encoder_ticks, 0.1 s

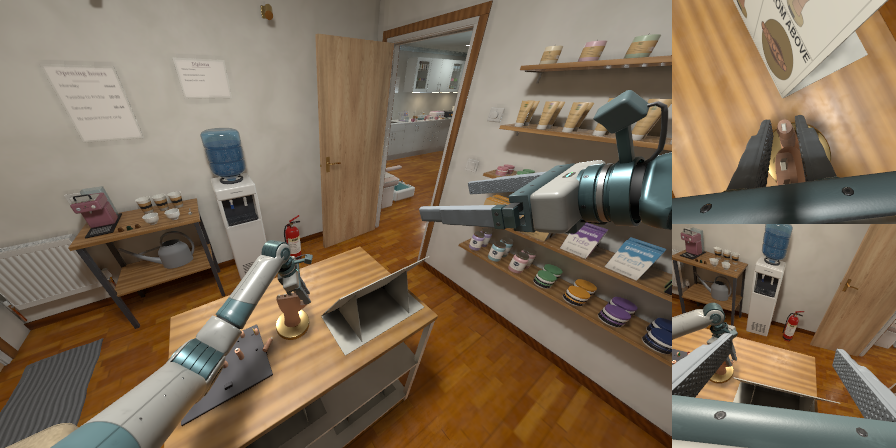R joints 73 51 -23 144 -106 89 39, 525 -185 670, 76 50 -41, 59 -80 12, 128. L joints 43 14 -26 74 40 -94 128, 733 153 155, 16 -28 -95, -96 -26 -8, 29. Torso joints 892. Base. Camera 146 4 841, 85 5 -52, 6 -100 0
2876,2631,1784,3682,845,3055,2491,128,2535,2206,1757,2895,2507,976,3504,29,892,0,0,2048

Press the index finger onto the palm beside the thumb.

2876,2631,1784,3682,844,3055,2492,128,2545,2219,1769,2942,2521,926,3523,29,892,0,0,2048
